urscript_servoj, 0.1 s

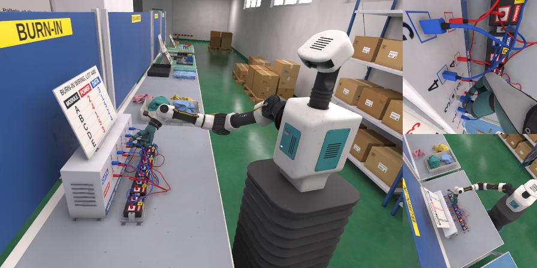R joints 26 51 72 86 -69 127, 579 -488 1024, 82 58 -1, 0 -1 -100, 1, tips 18 34 124, 17 56 126, 7 45 62, -10 43 55, -22 42 50. Torso joints 402. Base. Camera 620 596 1619, -31 -84 -44, -95 31 8
servoj([0.4574, 0.8940, 1.2582, 1.5056, -1.2028, 2.2200])
rq_move(252)
set_thumb([0.018, 0.034, 0.124])
set_index([0.017, 0.056, 0.126])
set_middle([0.007, 0.045, 0.062])
set_ring([-0.010, 0.043, 0.055])
set_little([-0.022, 0.042, 0.050])
set_torso([0.402])
set_base([0.000, 0.000, 0.0000])

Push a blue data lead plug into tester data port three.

servoj([0.5184, 0.8616, 1.2156, 1.4357, -1.2660, 2.1897])
rq_move(255)
set_thumb([0.018, 0.049, 0.119])
set_index([0.019, 0.040, 0.120])
set_middle([0.007, 0.045, 0.063])
set_little([-0.021, 0.041, 0.051])
